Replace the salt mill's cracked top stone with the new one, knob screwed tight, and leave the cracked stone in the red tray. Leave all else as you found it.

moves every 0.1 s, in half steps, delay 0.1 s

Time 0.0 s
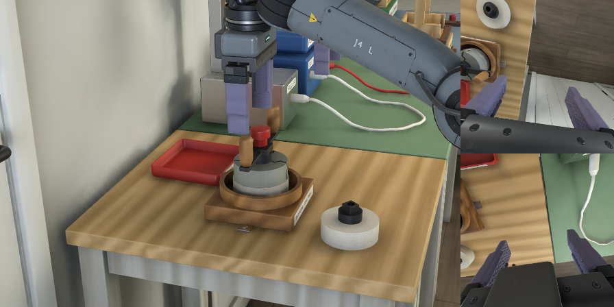C523 R548616617500600500534500594094e615518619 L506599500500600500466500406094e569573442

hold
R500494500 L500494500
R500480500e500482500 L500480500e500482500
R500468500e500466500 L500468500e500464500
R498464501e498460499 L499464502e502460499
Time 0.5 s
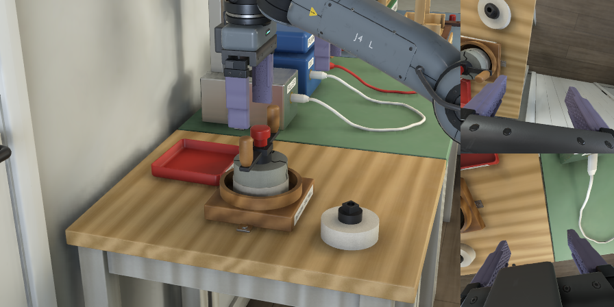C523 R548613617500600500534500594094e615516619 L506595500500600500466500406094e569571443

R500472500e498470499 L500474500e502468499
R500486500 L500486500
hold
hold
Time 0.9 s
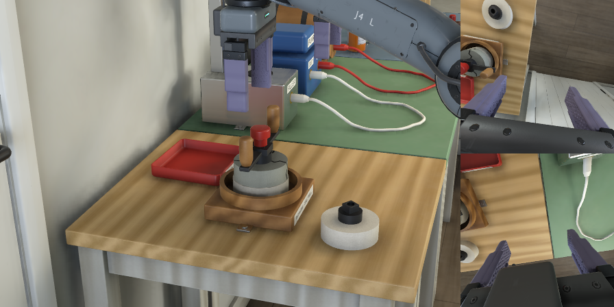C523 R548608617500600500534500594094e615510619 L506591501500600500466500406094e569565443

L500498500
hold
R501500498 L502502499500500500462
R509508487 L507518502
R517514472 L516538506
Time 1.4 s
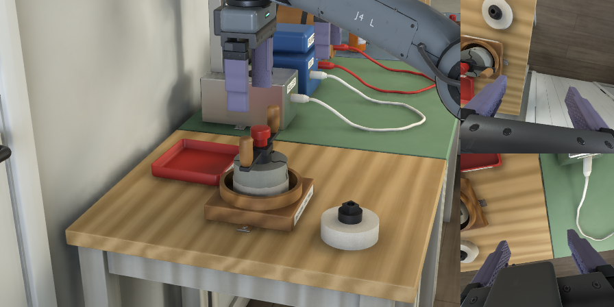C523 R548608617500600500534500594094e615510619 L506591501500600500466500406094e570565442

R530518452 L529562508
R537518438 L541582514
R541518432 L555588518500504500500
R541516431 L562580520500510500500
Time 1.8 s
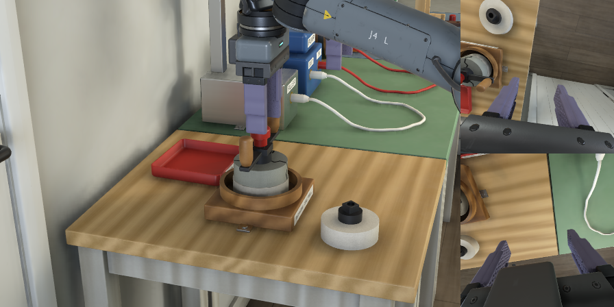C523 R554612607500600500534500594094e619512619 L512604503500600500466500406056e574567439

R541514431 L555554518500538500500
R541514431 L545528514502572499500
R541512431 L535510513502586499500
R541512431 L530502510500588500500
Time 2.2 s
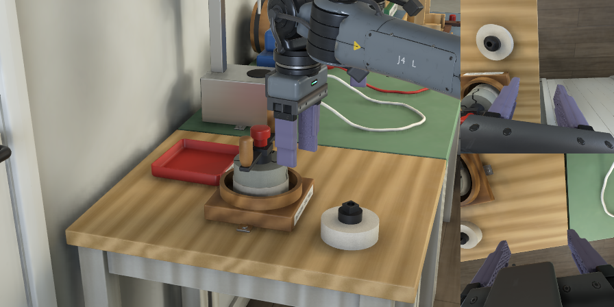C523 R563615592500600500534500594094e623514619 L524617507500600500439500421056e581568436

R540512433e503510497 L527498509500590500500
R540512433e499510496 L527500509500590500500
R533510445 L527500509500590500500
R522506461 L525500510500590500500
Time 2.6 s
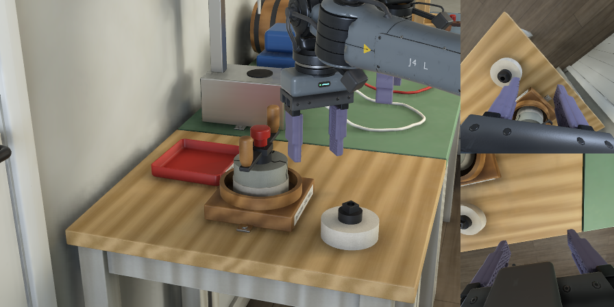C523 R572618577500600500534500594094e624516618 L531617509500600500402500478056e584568437

R511502480 L525500510500590500500
L525500508499590498500
L527500509499590498500
L528500511500588500500
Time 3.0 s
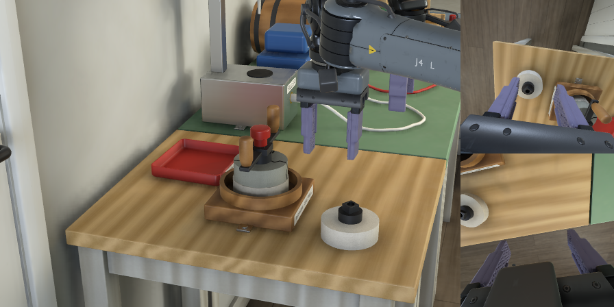C523 R575619571500600500534500594094e624518617 L537617511500600500411500546056e587568440

L530500510500584500500
L530500510500576500500e512498505
L525500510500558500500e508500498
L518500505500538500500e505500496
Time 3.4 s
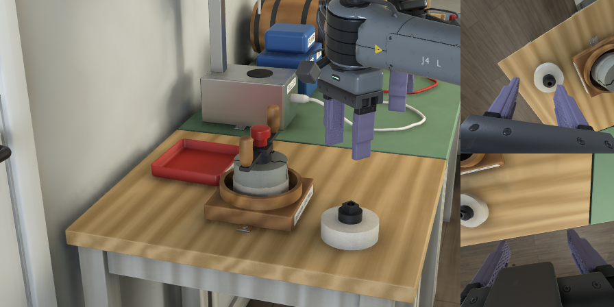C523 R575619571500600500534500594094e624518617 L544617513500600500457500590056e590567442

L511500503500520500500e503500497
Le501500498
hold
hold
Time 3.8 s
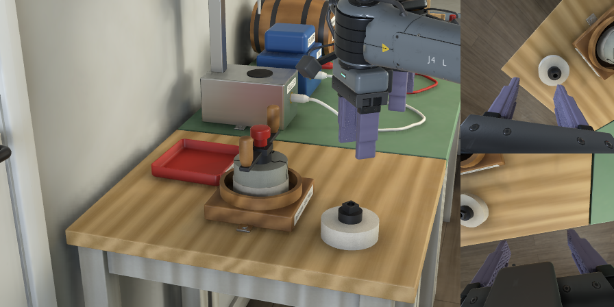C523 R575619571500600500534500594094e624518617 L546617514500600500475500597056e591567442

hold
Le497502490
Le496504485
Le496504485
hold
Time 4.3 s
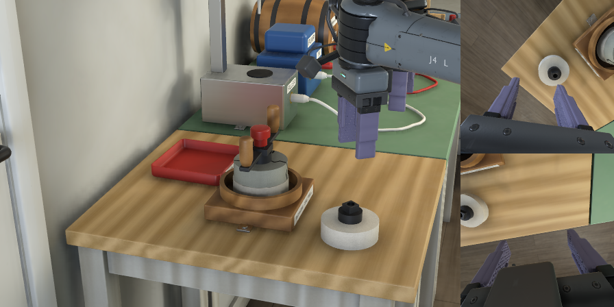C523 R575619571500600500534500594094e624518617 L546617514500600500475500597056e590568440

hold
hold
B503498500
B511494500
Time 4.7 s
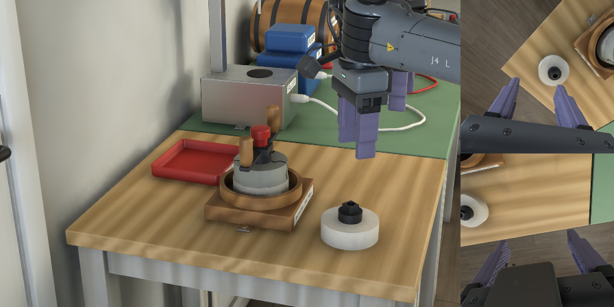C523 R575619571500600500534500594094e624518617 L546617514500600500475500597056e590568439

B522487500
B534481500
B543476500
B548472501
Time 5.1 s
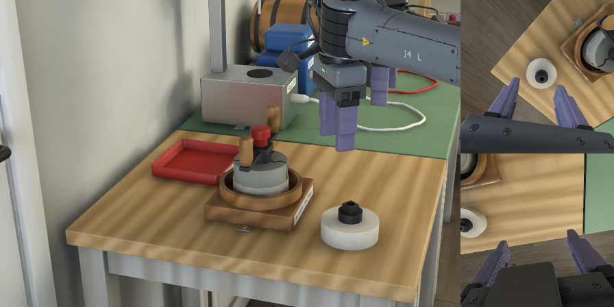C523 R567619581500600500534500594094e618518625 L538617524500600500475500597056e583568447

B551470501
R501500502 B552470500
B550472500
B544475500
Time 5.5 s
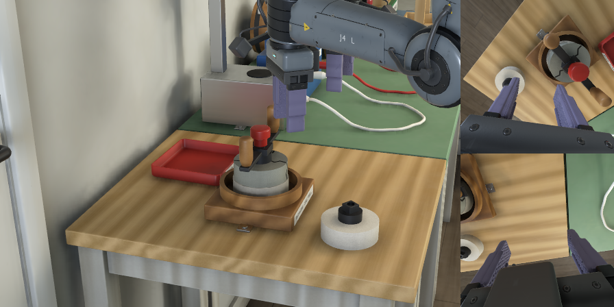C523 R549619602500600500534500594094e601518645 L520617544500600500475500597056e567568467

B536480500
B526485500
B515491500
hold
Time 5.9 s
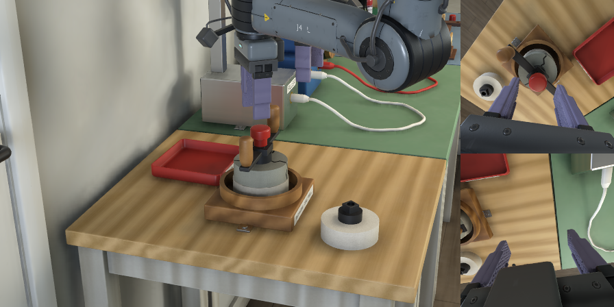C523 R538619615500600500534500594094e588518660 L509617557500600500475500597056e554568481

hold
hold
hold
hold
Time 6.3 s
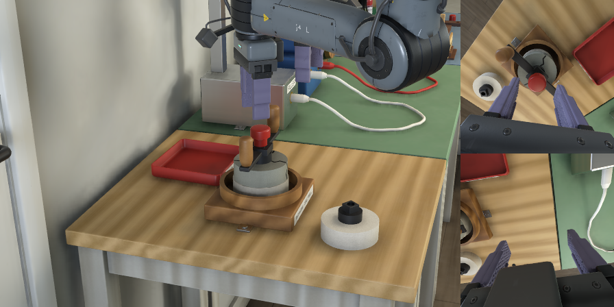C523 R538619614500600500534500594094e587518661 L509617557500600500475500597056e553568482

hold
L507518502
L512536505
L511546503
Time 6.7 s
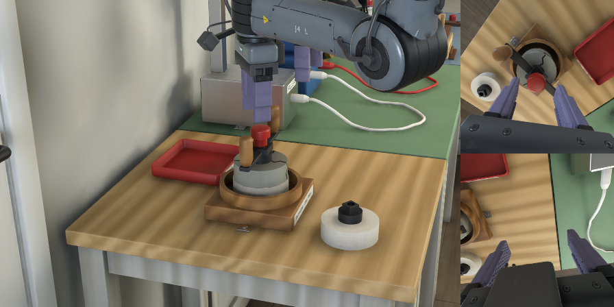C523 R538619615500600500534500594094e587518661 L510620558500600500475500597056e553568482

L505548503
L502544501
L500536500
L500520500
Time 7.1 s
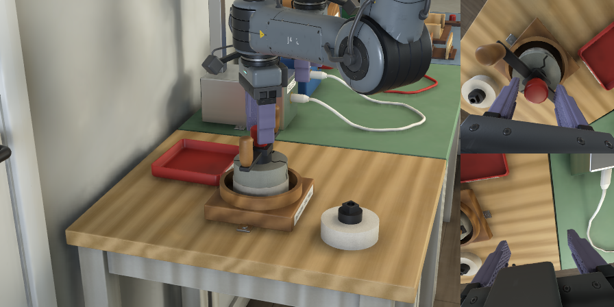C523 R538619615500600500534500594094e587518661 L512630558500600500475500597056e547569479

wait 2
L500500500500500500460
L500500500500500500460
L500500500500500500460
L500500500500500500460
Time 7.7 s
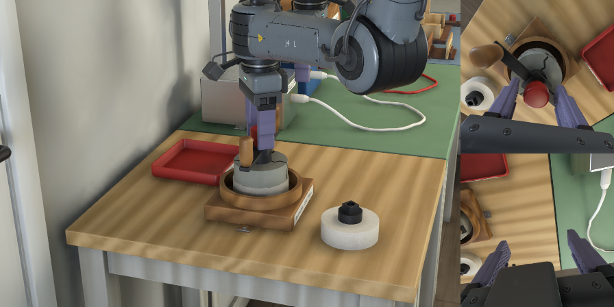C523 R538619615500600500534500594094e587518661 L512631558500600500475500597052e546569478

L500500500500500500462
hold
L499500502502496499500
L499500502502476499500
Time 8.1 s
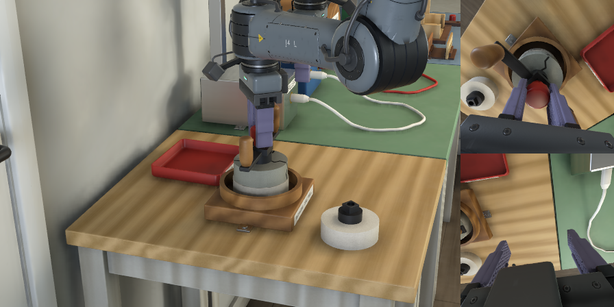C523 R538619614500600500534500594094e587518661 L512631558500600499475500597034e546569478

L499500502500450500500
L499500502500420500500
L499498502500396500500
L501498502500388500500
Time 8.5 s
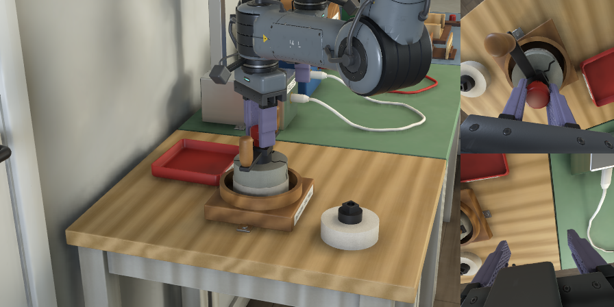C523 R538619614500600500534500594094e587518661 L512631558500600500434500575034e548569477

L501498502500388500500
L501498502500388500500
L501498502501388502500
L501498502500388500500
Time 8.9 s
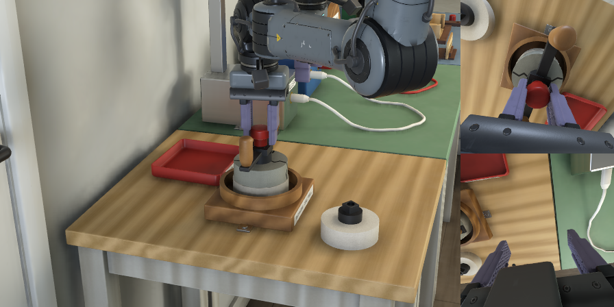C523 R538619614500600500534500594094e587518661 L512631558500600500400500509034e549569476

L501498502500388500500
L501498502501390502500
L501498502500388500500
L501498502500388500500
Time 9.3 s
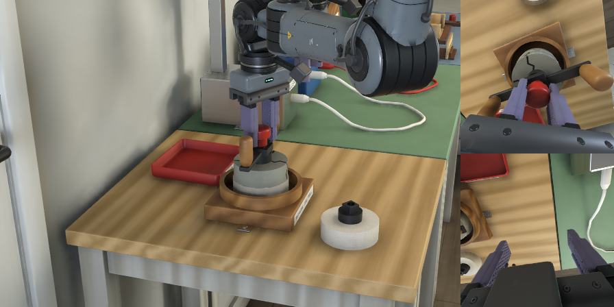C523 R538619615500600500534500594094e587518661 L511631558500600500428500430034e549569477

L501498502500388500500
L501498502500388500500
L501498502500390500500
L501498502500390500500
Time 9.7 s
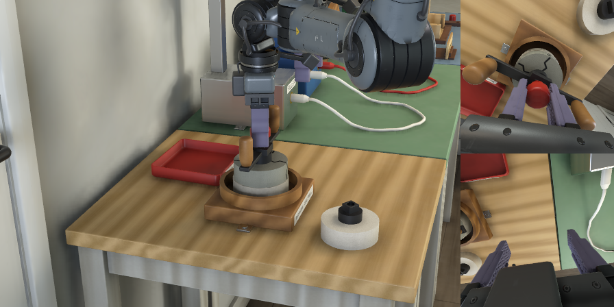C523 R538619615500600500534500594094e587518661 L511631558500600500507500400034e549568480

L501498502500388500500
L501498502500388500500
L501498502500390500500e506494529
L501498502502390499500e504496515
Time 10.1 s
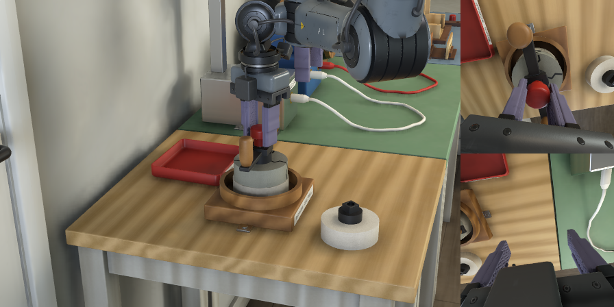C523 R538619615500600500534500594094e587518661 L511631558500600500580500440034e549567486

L501498502502388499500e501500504
L501498502500388500500e499500496
L501498502500392500500e499500498
L501498502500412500500e499500498
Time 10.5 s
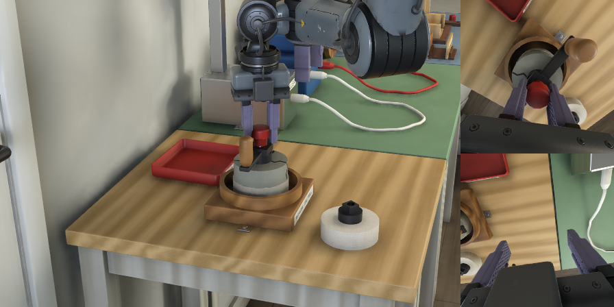C523 R538619614500600500534500594094e587518661 L512631558500600500598500522034e549567488

L501498502500438500500e500502500
L499498502500466500500
hold
hold
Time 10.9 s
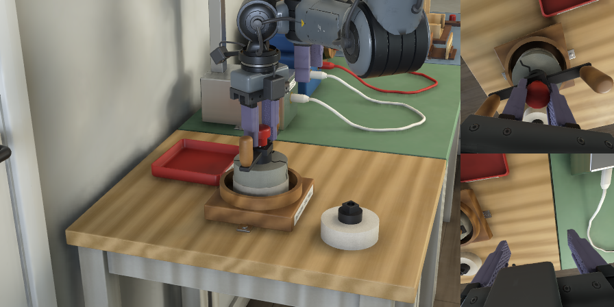C523 R538619615500600500534500594094e587518661 L512631558500600500575500566034e549567488

hold
L501498502502502499513
hold
L501498502500500500500
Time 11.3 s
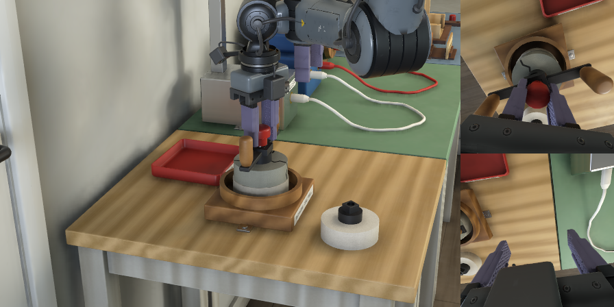C523 R538619614500600500534500594094e587518661 L512631558500600500575500566034e550567488

hold
hold
L499502498
L500502500500514500500
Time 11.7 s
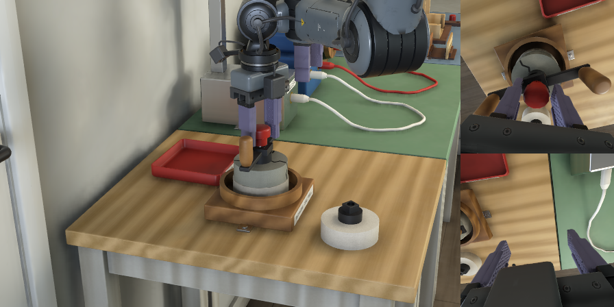C523 R538619615500600500534500594094e587518661 L512631558500600500575500566047e549567488

L501500502500536500500
L500500500500562500500
L499500498500588500500
L499500498500604500500
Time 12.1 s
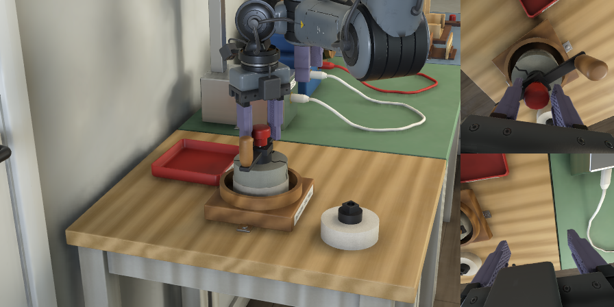C523 R538619615500600500534500594094e587518661 L511631558500600500594500535047e549567486

L500500500500610500500
L500500500502610499500
L500500500502608499500
L500500500500608500500
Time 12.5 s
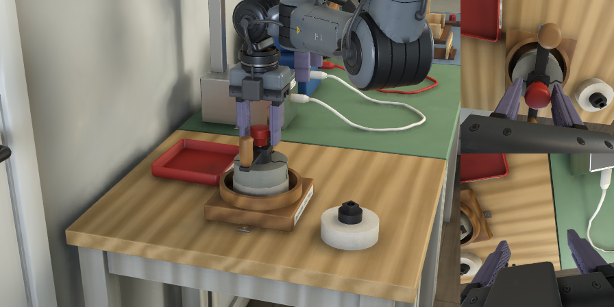C523 R538619615500600500534500594094e587518661 L512631558500600500588500453047e549568480

L500500500500608500500
L500500500500608500500
L500500500500608500500
L500500500500610500500
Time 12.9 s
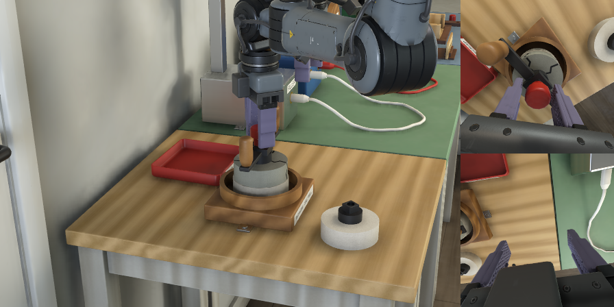C523 R538619615500600500534500594094e587518661 L512631558500600500524500403047e549569477

L500500500500610500500
L500500500499608498500
L500500500499608498500
L500500500500610500500
